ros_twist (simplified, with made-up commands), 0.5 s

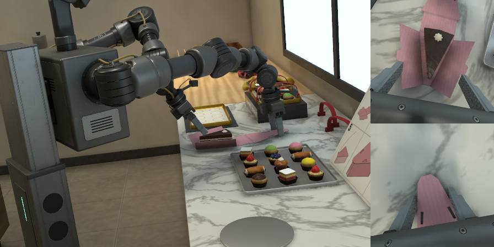R 718 -190 15, 10 -4 -99, -39 -92 0, 58. L 454 -79 79, 49 -20 -85, -39 -92 0, 103. Base. Camera -536 -1508 584, 53 81 -27, 81 -57 -11

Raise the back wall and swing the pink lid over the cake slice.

right_twist: {linear: {x: 0.000, y: 0.000, z: 0.000}, angular: {x: 0.00, y: 0.00, z: 0.00}}
right_gripper: {position: 0.057}
left_twist: {linear: {x: -0.084, y: 0.036, z: -0.042}, angular: {x: -0.10, y: -0.20, z: -0.01}}
left_gripper: {position: 0.110}
cmd_vel: {linear: {x: 0.000, y: 0.000}, angular: {z: 0.000}}
